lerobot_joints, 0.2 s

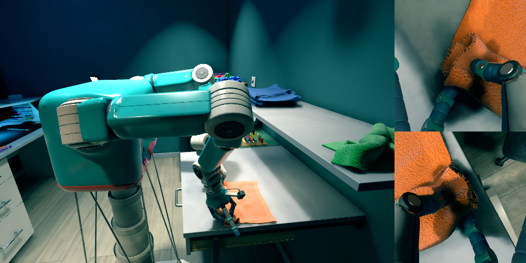R joints 96 32 -126 117 50 -48 -73, 385 -147 769, 28 0 -96, -92 -28 -27, 16, tips 0 -22 124, 96 0 109, 0 7 125, -95 0 110. L joints 106 14 -128 108 -119 41 114, 383 64 770, 28 -1 -96, 92 -28 27, 19, tips 0 23 124, 92 0 112, 0 -9 124, -96 0 108. Torso joints 433. Base. Camera 276 -725 1298, 4 94 -33, 100 -5 -3
{"right_j1.pos": 96.5, "right_j2.pos": 32.5, "right_j3.pos": -125.7, "right_j4.pos": 116.8, "right_j5.pos": 50.2, "right_j6.pos": -48.1, "right_j7.pos": -72.6, "right_grip.pos": 13, "right_thumb_x.pos": 0.0, "right_thumb_y.pos": -22.5, "right_thumb_z.pos": 124.0, "right_index_x.pos": 96.0, "right_index_y.pos": 0.0, "right_index_z.pos": 108.8, "right_middle_x.pos": 0.0, "right_middle_y.pos": 7.0, "right_middle_z.pos": 124.7, "right_ring_x.pos": -94.9, "right_ring_y.pos": 0.0, "right_ring_z.pos": 109.8, "left_j1.pos": 105.6, "left_j2.pos": 14.5, "left_j3.pos": -128.2, "left_j4.pos": 107.8, "left_j5.pos": -118.6, "left_j6.pos": 41.0, "left_j7.pos": 114.2, "left_grip.pos": 15, "left_thumb_x.pos": 0.0, "left_thumb_y.pos": 23.4, "left_thumb_z.pos": 124.2, "left_index_x.pos": 92.3, "left_index_y.pos": 0.0, "left_index_z.pos": 112.0, "left_middle_x.pos": 0.0, "left_middle_y.pos": -8.7, "left_middle_z.pos": 124.1, "left_ring_x.pos": -96.2, "left_ring_y.pos": 0.0, "left_ring_z.pos": 108.3, "t1.pos": 433.3, "forward.pos": 0.0, "left.pos": 0.0, "turn_left.pos": 0.0}

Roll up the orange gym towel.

{"right_j1.pos": 96.4, "right_j2.pos": 32.3, "right_j3.pos": -125.8, "right_j4.pos": 116.4, "right_j5.pos": 50.4, "right_j6.pos": -47.8, "right_j7.pos": -72.9, "right_grip.pos": 0, "right_thumb_x.pos": 0.0, "right_thumb_y.pos": -16.7, "right_thumb_z.pos": 122.1, "right_index_x.pos": 96.1, "right_index_y.pos": 0.0, "right_index_z.pos": 108.9, "right_middle_x.pos": 0.0, "right_middle_y.pos": -4.0, "right_middle_z.pos": 121.9, "right_ring_x.pos": -96.4, "right_ring_y.pos": 0.0, "right_ring_z.pos": 108.4, "left_j1.pos": 105.4, "left_j2.pos": 14.4, "left_j3.pos": -128.4, "left_j4.pos": 107.4, "left_j5.pos": -118.3, "left_j6.pos": 40.8, "left_j7.pos": 113.8, "left_grip.pos": 0, "left_thumb_x.pos": 0.0, "left_thumb_y.pos": 2.9, "left_thumb_z.pos": 114.2, "left_index_x.pos": 94.3, "left_index_y.pos": 0.0, "left_index_z.pos": 111.0, "left_middle_x.pos": 0.0, "left_middle_y.pos": 15.7, "left_middle_z.pos": 106.0, "left_ring_x.pos": -93.2, "left_ring_y.pos": 0.0, "left_ring_z.pos": 110.8, "t1.pos": 433.1, "forward.pos": 0.0, "left.pos": 0.0, "turn_left.pos": 0.0}
